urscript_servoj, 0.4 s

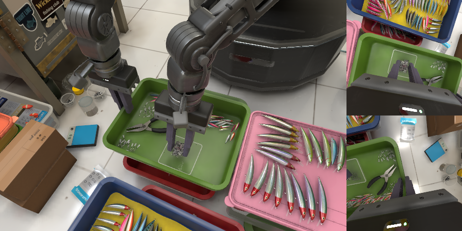R joints 3 61 -17 75 -6 41 -4, 595 -285 194, 0 1 -100, -3 -100 -1, 11. L joints -17 91 14 41 -46 50 -136, 662 -104 191, 22 -5 -97, -1 -100 5, 28. Torso joints 34. Camera 892 14 692, -51 -27 -82, -37 93 -8
servoj([0.0445, 1.0689, -0.2971, 1.3040, -0.1127, 0.7241, -0.0680]) # right
rq_move(230) # right
servoj([-0.2976, 1.5803, 0.2465, 0.7070, -0.8049, 0.8734, -2.3682]) # left
rq_move(190) # left
set_torso([0.034])

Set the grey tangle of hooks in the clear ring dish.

servoj([0.0400, 1.0706, -0.3003, 1.3039, -0.1167, 0.7245, -0.0669]) # right
rq_move(239) # right
servoj([-0.2910, 1.6086, 0.2406, 0.6909, -0.8073, 0.8575, -2.3692]) # left
rq_move(212) # left
